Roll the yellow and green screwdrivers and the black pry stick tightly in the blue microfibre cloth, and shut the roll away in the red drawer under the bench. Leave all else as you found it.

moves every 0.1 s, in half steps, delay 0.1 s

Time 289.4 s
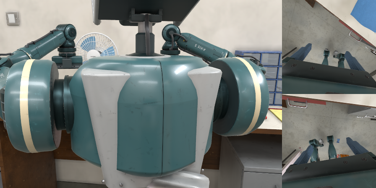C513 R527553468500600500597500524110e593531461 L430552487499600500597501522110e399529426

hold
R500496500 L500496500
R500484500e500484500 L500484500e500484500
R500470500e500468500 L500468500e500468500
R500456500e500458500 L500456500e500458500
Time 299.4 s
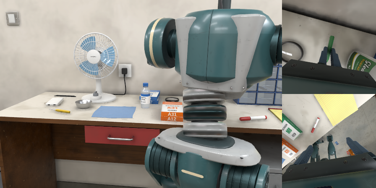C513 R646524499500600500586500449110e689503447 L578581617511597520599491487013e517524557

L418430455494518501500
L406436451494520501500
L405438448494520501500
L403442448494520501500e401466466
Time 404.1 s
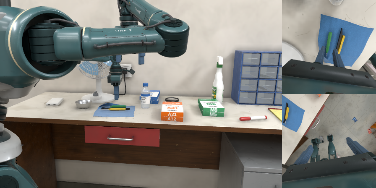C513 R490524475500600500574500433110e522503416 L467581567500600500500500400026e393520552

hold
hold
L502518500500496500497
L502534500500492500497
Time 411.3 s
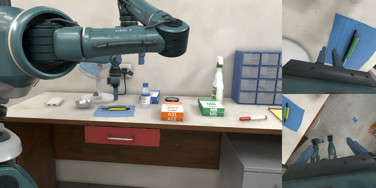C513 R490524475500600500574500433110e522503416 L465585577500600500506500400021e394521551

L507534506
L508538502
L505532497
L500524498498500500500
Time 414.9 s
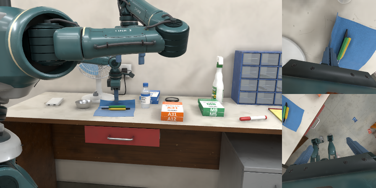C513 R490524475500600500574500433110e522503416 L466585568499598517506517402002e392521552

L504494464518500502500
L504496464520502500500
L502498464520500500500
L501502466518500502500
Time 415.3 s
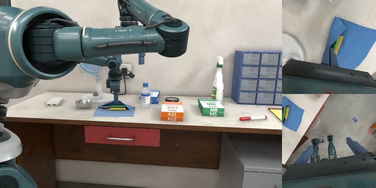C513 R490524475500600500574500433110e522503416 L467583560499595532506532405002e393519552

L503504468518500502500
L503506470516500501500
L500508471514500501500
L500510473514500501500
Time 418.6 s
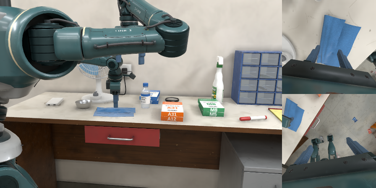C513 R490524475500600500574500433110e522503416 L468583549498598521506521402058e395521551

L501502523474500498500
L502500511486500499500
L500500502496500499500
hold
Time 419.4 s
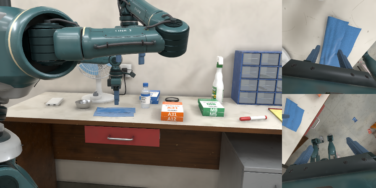C513 R490524475500600500574500433110e522503416 L469585554500600501506501400058e393523551

L500534500
L500524500502500500500
L500516500
L500508500
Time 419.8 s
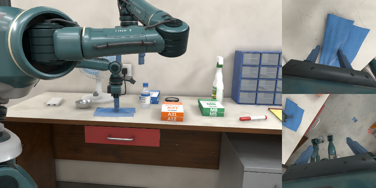C513 R490524475500600500574500433110e522503416 L469592554500600505506505400058e394526550

hold
hold
hold
hold
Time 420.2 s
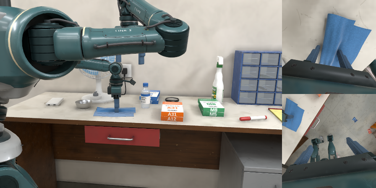C513 R490524475500600500574500433110e522503416 L469593554500600505506505400058e394527550

hold
L500504500
L500504500500500500497
hold
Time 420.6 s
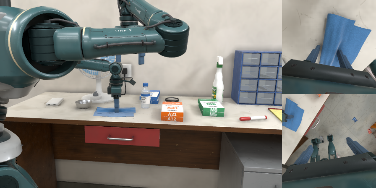C513 R490524475500600500574500433110e522503416 L469593554500600505506505400058e394527550

hold
L500504502502500500497
hold
L500504502502500500497
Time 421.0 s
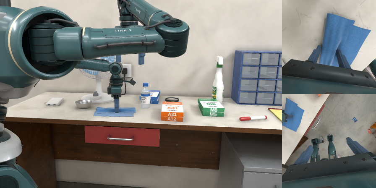C513 R490524475500600500574500433110e522503416 L469593554500600505506505400052e394527550

hold
L500504502500500500497
hold
L500504502502500500497
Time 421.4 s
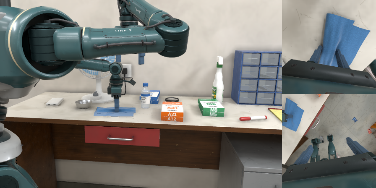C513 R490524475500600500574500433110e522503416 L469593554500600505506505400046e394527550

hold
L500504502502500500497
hold
hold
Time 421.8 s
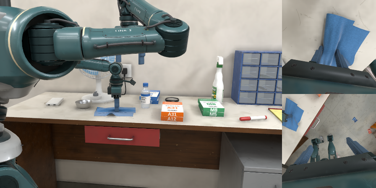C513 R490524475500600500574500433110e522503416 L469593554500600505505505400041e394527550

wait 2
L498504502500500500497
hold
L500504502500498500497
hold
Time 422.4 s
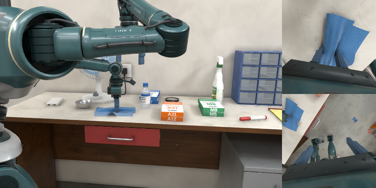C513 R490524475500600500574500433110e522503416 L469593554500600505505505400039e394527550

L500504500502500500497
hold
L500504500500500500497
hold
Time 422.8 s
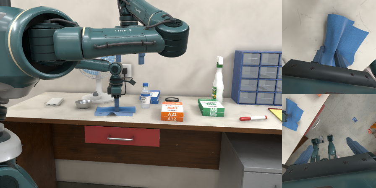C513 R490524475500600500574500433110e522503416 L469593554500600505506505400034e394527550

L498504502500500500497
hold
L500504500500500502497
L500504500
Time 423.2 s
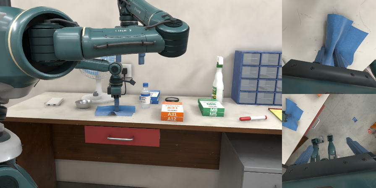C513 R490524475500600500574500433110e522503416 L469593554500600505506505400029e394527550

L500504500500500500497
hold
L500502502502500500497
hold
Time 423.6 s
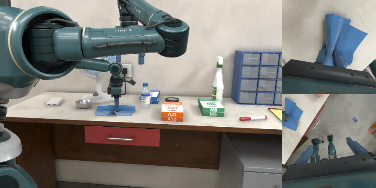C513 R490524475500600500574500433110e522503416 L469593554500600505506505400024e394527550

L500504500500500500497
hold
hold
L499504504502500500507
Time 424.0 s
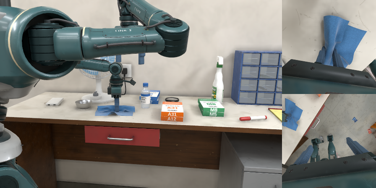C513 R490524475500600500574500433110e522503416 L469593554500600505506505400023e394527550

hold
hold
hold
L498504502
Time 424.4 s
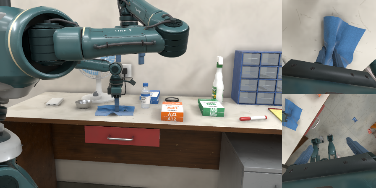C513 R490524475500600500574500433110e522503416 L469593554500600505506505400023e394527550

hold
hold
hold
hold
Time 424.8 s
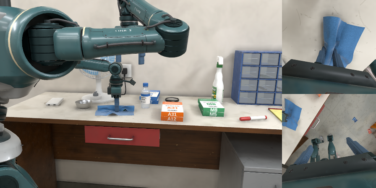C513 R490524475500600500574500433110e522503416 L469593554500600506506505400023e394527550

hold
hold
hold
hold
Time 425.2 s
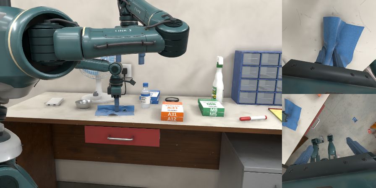C513 R490524475500600500574500433110e522503416 L469593554500600506506506400023e394527550

hold
hold
hold
hold
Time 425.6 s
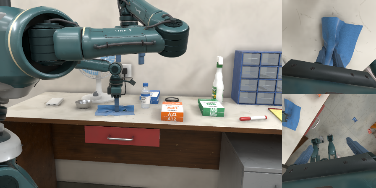C513 R490524475500600500574500433110e522503416 L469593554500600505506505400023e394527550

hold
hold
hold
hold
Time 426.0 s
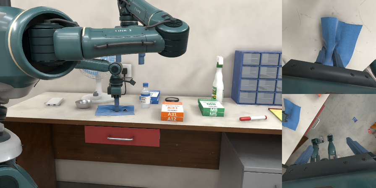C513 R490524475500600500574500433110e522503416 L469593554500600506506505400023e394527550

hold
hold
hold
hold
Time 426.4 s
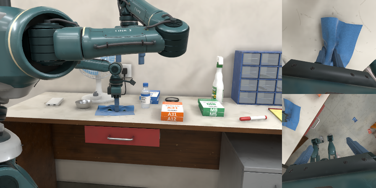C513 R490524475500600500574500433110e522503416 L469593554500600505506505400023e394527550

hold
hold
hold
hold
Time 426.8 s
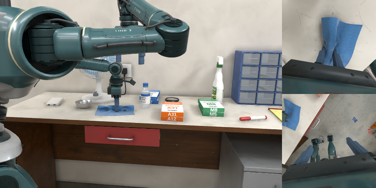C513 R490524475500600500574500433110e522503416 L469593554500600505506505400023e394527550

L499490504506500501500
L498476508514500501500e501476506
L501470506524500501500
L501474504533500501500
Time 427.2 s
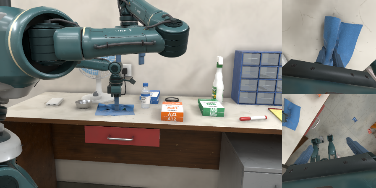C513 R490524476500600500574500433110e522503416 L468591555499599510506510401023e394525550

L502482500538500502500
L500490500544500504500
L500492498547500502500
L500492498545500502500
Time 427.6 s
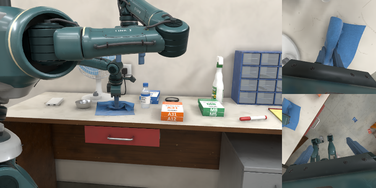C513 R490524475500600500574500433110e522503416 L468587555498594534505534406023e397521550

L500492498542500503500
L500494498538500502500
L501502496528500502500
L499512496516500501500
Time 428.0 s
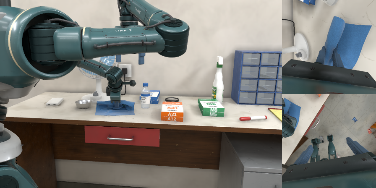C513 R490524475500600500574500433110e522503416 L469585555497576565504565424023e403521546

L499520494
L499522494502500500510
L501512494
L501502494
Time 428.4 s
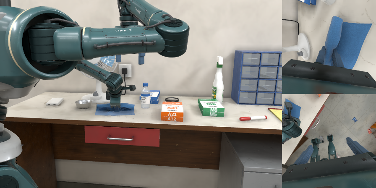C513 R490524475500600500574500433110e522503416 L468589554496570571504571430028e406524543

L499500494
L499498496
L500498498
L501498496
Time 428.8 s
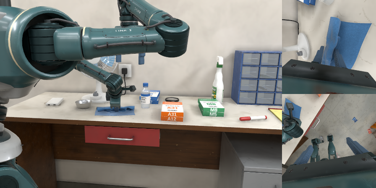C513 R490524475500600500574500433110e522503416 L469588553496570571504571430033e406524543

L501498486
L502498474e512496492
L501498467
L503494468496498499500
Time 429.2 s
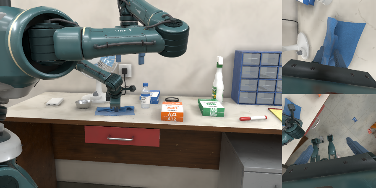C513 R490524475500600500574500433110e522503416 L469588550496570571504571430033e407523542

L502486474482498500500
L501476486469500499497
L500474500460500497500
L500480510454500496497
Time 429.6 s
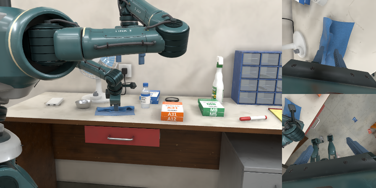C513 R490524475500600500574500433110e522503416 L469585544496579562505562422031e406522543

L500490520453500498500
L498498526453500498497
L497502530454500496500
L497504530454500496497
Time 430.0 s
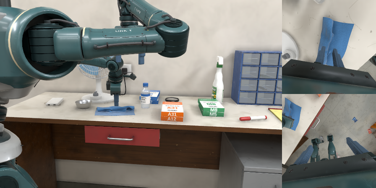C513 R490524475500600500574500433110e522503416 L469582548498595531506531405025e398521549

L498502526462500498500
L500502518472500498497
L500502508484500499500
L499500504494500499497
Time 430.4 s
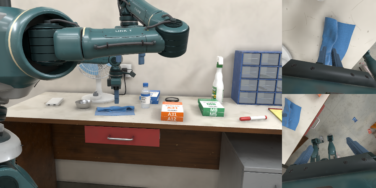C513 R490524476500600500574500433110e522503416 L469583553500600505506505400019e393523551

L500498502500500500500
L500500500502500500497
hold
L500500500500500500497
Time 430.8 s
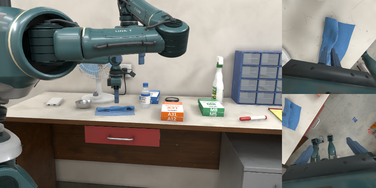C513 R490524475500600500574500433110e522503416 L469583554500600500506500400013e393524551

hold
L500500500500500500497
hold
L500504502500500500495
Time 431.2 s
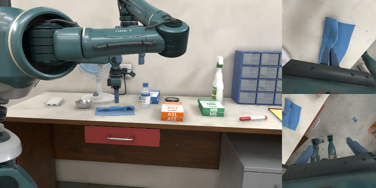C513 R490524475500600500574500433110e522503416 L469583554500600500506500400003e393524551

L501516506
L500526510
L501526506e505504497
L500522502
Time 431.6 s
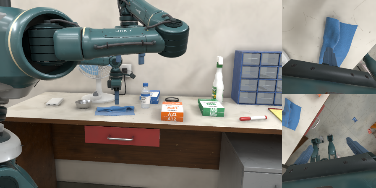C513 R490524475500600500574500433110e522503416 L469585555500600500506500400000e393525551

L500518500
L498516502
L500508502
hold
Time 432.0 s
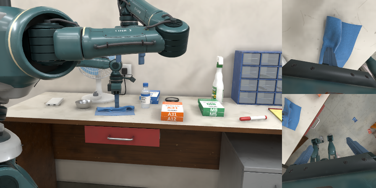C513 R490524475500600500574500433110e522503416 L469590555500600500506500400000e393526550

hold
L501504484
L501502469
L502502462
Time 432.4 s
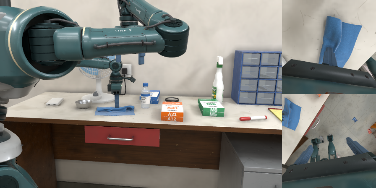C513 R490524475500600500574500433110e522503416 L469590554500600500506500400000e394526550

L502504462
L500502461
L500502461
L502502464
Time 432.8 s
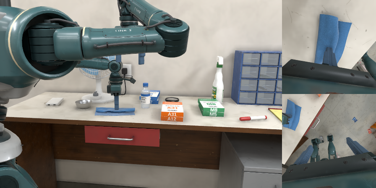C513 R490524475500600500574500433110e522503416 L469590546501600500506500400000e394527550

L501500469
L501482484
L500466500
L499466524
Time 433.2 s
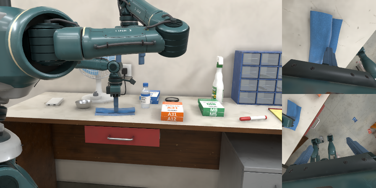C513 R490524475500600500574500433110e522503416 L469590540500600500506500400000e394527549

L499476543
L498486547
L498492536
L500496518
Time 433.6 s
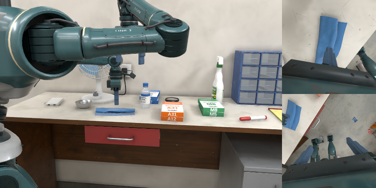C513 R490524475500600500574500433110e522503416 L469584546500600500506500400000e393524551

L501498506
L500500500
hold
hold
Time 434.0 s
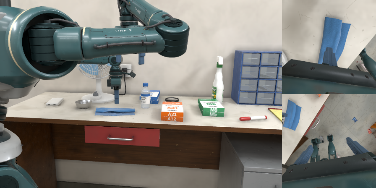C513 R490524475500600500574500433110e522503416 L469583550500600500506500400000e393524551

L501504484504500501500
L501508466506500501500e507496497
L502512453508500500500
L502516453510500500500
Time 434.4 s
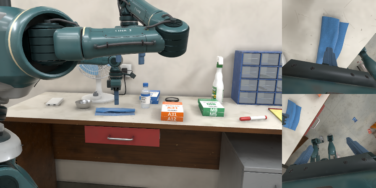C513 R490524475500600500574500433110e522503416 L469584546500600502506502400000e394524551

L502526464508500502500
L502532480504500501500
L500530492502500500500
L498522498
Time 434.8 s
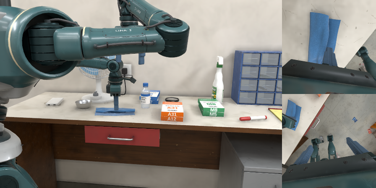C513 R490524475500600500574500433110e522503416 L470589539499600508506508400000e396526549

L500518500
L500516500
L500510500
hold
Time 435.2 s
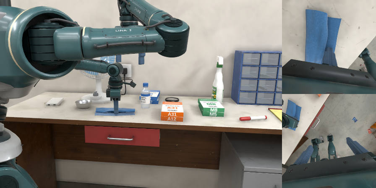C513 R490524475500600500574500433110e522503416 L469593538499600508506508401000e396528548

hold
L500502500
L500502500500500500526
hold
hold
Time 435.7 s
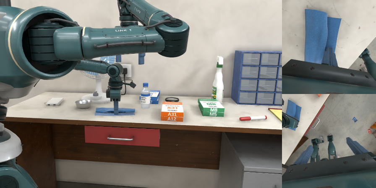C513 R490524475500600500574500433110e522503416 L469593538499600508506508401004e396528548

hold
hold
hold
hold
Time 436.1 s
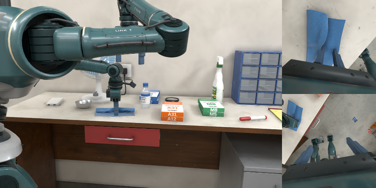C513 R490524475500600500574500433110e522503416 L470593538500600508506508401026e396528548

hold
L499496494
L500488490
L502476490
L501470494498500500540
L500468508496500499540
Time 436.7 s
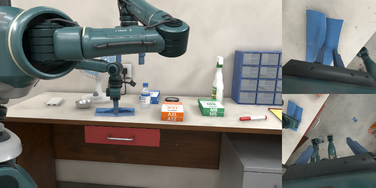C513 R490524475500600500574500433110e522503416 L470591537499600508506508401026e397527548

L498472526496500499540
L497482542496500499532
L498492549496500501500
L498498547
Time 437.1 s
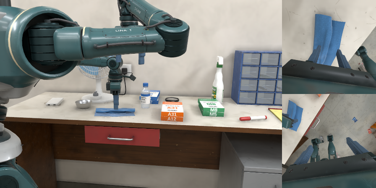C513 R490524475500600500574500433110e522503416 L469585542500600506506506400056e395525550

L498500536498500500500
L498500520
hold
hold
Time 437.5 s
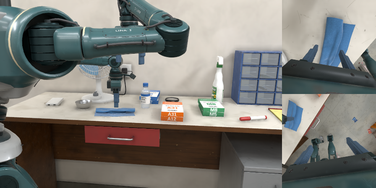C513 R490524475500600500574500433110e522503416 L469585549500600504506504400070e394524551

hold
L500518498502500500500
L501534496
L501538496502500500500e505510495
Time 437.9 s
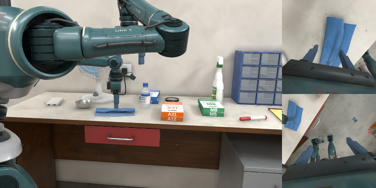C513 R490524475500600500574500433110e522503416 L469587549500600504506504400070e394525551

L500528500
L500520500
L500516500
hold
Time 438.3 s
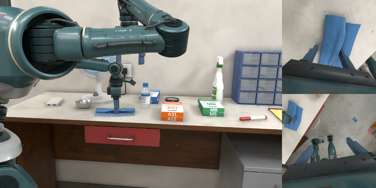C513 R490524475500600500574500433110e522503416 L469592549500600505506505400070e394527550

hold
L500504500500500500497
hold
L498502502502500500497
